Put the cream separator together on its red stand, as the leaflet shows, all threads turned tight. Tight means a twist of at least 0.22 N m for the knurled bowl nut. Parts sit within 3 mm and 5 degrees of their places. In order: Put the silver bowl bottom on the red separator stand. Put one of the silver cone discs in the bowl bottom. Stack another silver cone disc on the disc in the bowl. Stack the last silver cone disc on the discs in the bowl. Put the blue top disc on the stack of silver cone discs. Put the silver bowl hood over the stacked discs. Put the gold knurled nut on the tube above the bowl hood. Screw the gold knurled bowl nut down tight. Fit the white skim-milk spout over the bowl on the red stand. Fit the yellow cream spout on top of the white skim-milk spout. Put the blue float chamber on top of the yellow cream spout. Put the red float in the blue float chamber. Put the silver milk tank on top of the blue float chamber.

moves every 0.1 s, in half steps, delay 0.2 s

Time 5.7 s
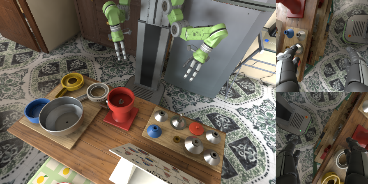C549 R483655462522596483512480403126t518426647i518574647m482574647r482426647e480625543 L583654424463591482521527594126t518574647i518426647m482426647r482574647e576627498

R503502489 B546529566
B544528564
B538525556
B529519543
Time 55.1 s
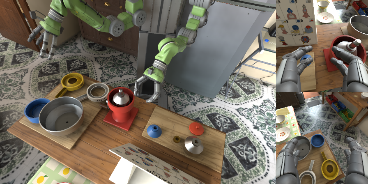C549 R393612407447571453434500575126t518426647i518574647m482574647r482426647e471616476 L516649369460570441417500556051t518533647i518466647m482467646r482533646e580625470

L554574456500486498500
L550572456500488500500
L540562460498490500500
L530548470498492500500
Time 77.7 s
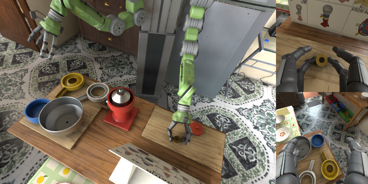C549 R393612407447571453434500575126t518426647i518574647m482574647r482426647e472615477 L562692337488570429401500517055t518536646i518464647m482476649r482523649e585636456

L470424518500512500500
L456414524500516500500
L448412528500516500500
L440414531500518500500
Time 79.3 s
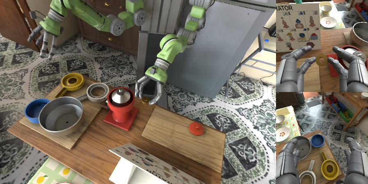C549 R393612407447571453434500575126t518426647i518574647m482574647r482426647e472615477 L513637361460570440417501556055t518536646i518464647m482476650r482523649e575620460

L412486547500518500500
L424496541500514502500
L442502530502512502500
L470502518
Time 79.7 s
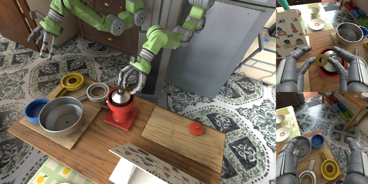C549 R393612407447571453434500575126t518426647i518574647m482574647r482426647e472615477 L493632370453570446425501566055t518536646i518464647m482476650r482523649e568617460

hold
hold
hold
hold
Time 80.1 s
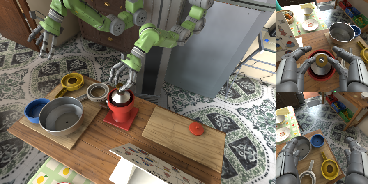C549 R393612407447571453434500575126t518426647i518574647m482574647r482426647e472615477 L485633375450570449429500570055t518536646i518464647m482476650r482523649e565617460

hold
L502510502
L504522502498500500500
L504524504
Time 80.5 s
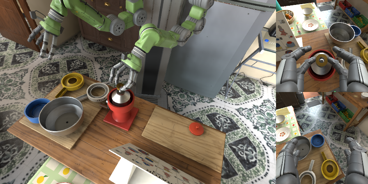C549 R393612407447571453434500575126t518426647i518574647m482574647r482426647e472615477 L485633374449570449429500570055t518536646i518464647m482476650r482523649e565617460

L504516504
L502506502
hold
L502498502
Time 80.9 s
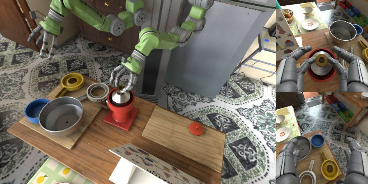C549 R393612407447571453434500575126t518426647i518574647m482574647r482426647e472615477 L485637375450569449429500570055t518536646i518464647m482476650r482523649e566619461

hold
Lm500507498r500493498
Lm500502500r500498500
L502500502502498500500t500499500i500501500m500501500r500499500
L502500502508494494500t500498500i500502500m500501500r500499500
L502502502514488486500t500497500i500503500m500501500r500499500
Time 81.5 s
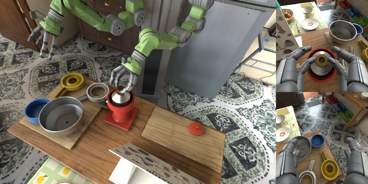C549 R393612407447571453434500575126t518426647i518574647m482574647r482426647e472615477 L485638375450569449429500570055t518536646i518464647m482475650r482524650e566619461

L500502502520482482500t500496500i500504500
L500502502524478480500t500496500i500505500
L502502502526478480500t500496500
L504502504528478482500i500503500m500502499
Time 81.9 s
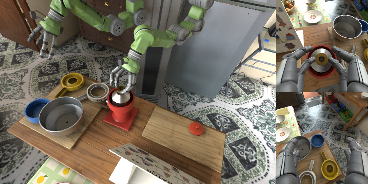C549 R393612407447571453434500575126t518426647i518574647m482574647r482426647e472615477 L485639375462580453422500563048t518532647i518467647m482475650r482524650e562614458

L504502504530478482500
L502502502530478484500m500502499e456444458
L502502502530478486500e456454456
L502502502530478486500e458458454
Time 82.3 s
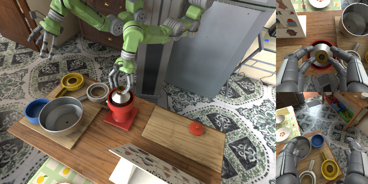C549 R393612407447571453434500575126t518426647i518574647m482574647r482426647e472615477 L486640375481592466413500549042t518529647i518471647m482476649r482524650e553602450

L502502502530478486500e460460450
Re498500498 L504502500530478488500m500499500r500500499e464460448
L504502500528480492500m500497499r500503498e472458452
Re500496500 L504500500524482494500m500493498r500507498e478460458
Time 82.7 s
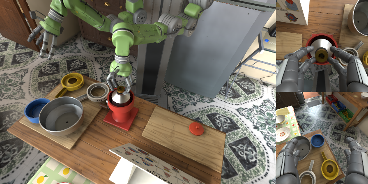C549 R393612407447571453434500575126t518426647i518574647m482574647r482426647e472615477 L486641376495599486406500534042t518529647i518471647m482477649r482523650e544593440

L504498502516490498500m500494498
L504498504m500496499r500504499
L504498504500500500500m500499499r500501499
hold
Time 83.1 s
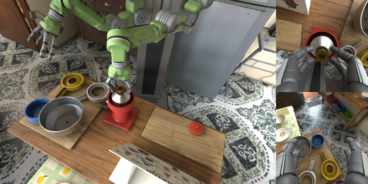C549 R393612407447571453434500575126t518426647i518574647m482574647r482426647e472615477 L487642376500600501403500524042t518529647i518471647m482471647r482529648e540586432

hold
Lt500497500i500503500m500503500r500497500
Lt500492500i500509500m500508500r500491500e500512500
Lt500488500i500512500m500512500r500488500e500518500
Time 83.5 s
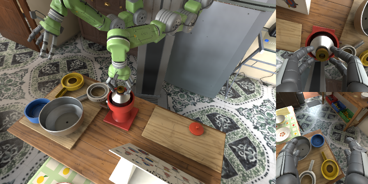C549 R393612407447571453434500575126t518426647i518574647m482574647r482426647e472615477 L487642376500600500403500524041t518529647i518471647m482471646r482529647e539585432

Lt500488500i500512500m500512500r500488500
L504500504498502500500i500511500m500512500r500489500
Lt500496498i500508497m500507497r500492497
L502500504500504500500t500491495i500514493m500515493r500484492
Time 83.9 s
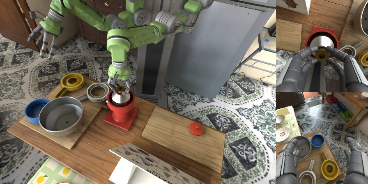C549 R393612407447571453434500575126t518426647i518574647m482574647r482426647e472615477 L487642376500600500403500524016t518516647i518483647m482482647r482518647e539587432

L502498504500512500500t500488494i500517491m500518491r500480490
L502496504500548502500m500518492
L502496504500588502500t499490495i500517492m500518491r500481491
L502496504500610500500
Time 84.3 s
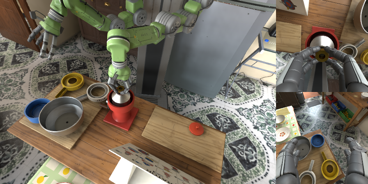C549 R393612407447571453434500575126t518426647i518574647m482574647r482426647e472615477 L487642376500600500405500532008t519512645i518488645m482485645r482515646e539588433

L504496504500614500500t499488494i500520490m500521490r500478489
L504494504500614500500t499486493i500522488m500524488r500475487
L504494502500614500500t499484492i500525486m500527486r500472485
L504494502500614500500t499485492
